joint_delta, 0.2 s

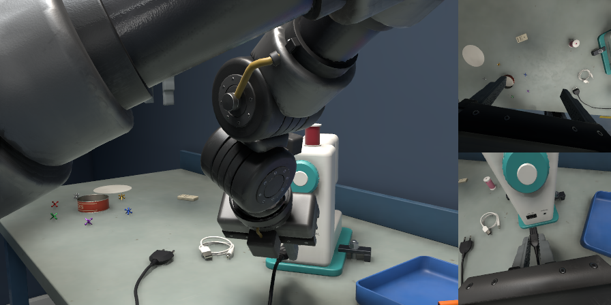R joints 120 26 -126 137 -31 -37 -36, 484 -69 59, 54 49 -68, 67 -74 0, 18. L joints 151 36 -137 96 -84 45 133, 478 376 249, 0 0 -100, 0 -100 0, 110. Torso joints 574. Base. Camera 135 -571 288, 47 87 -16, 88 -48 -2

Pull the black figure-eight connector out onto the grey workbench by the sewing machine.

R476503499496506484481482 L499499500499500500500500
